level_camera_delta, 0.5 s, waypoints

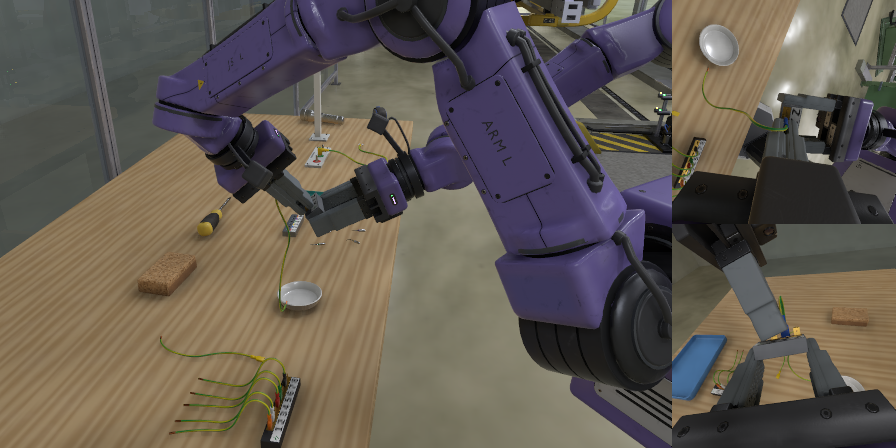R -25 343 722, -91 40 -10, -12 -1 99, 49. L -50 315 712, 58 73 35, 76 -64 8, 4. Camera 563, 0 44 90, 100 0 0

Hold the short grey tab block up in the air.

R500500500500500500490 L492488501493505499496
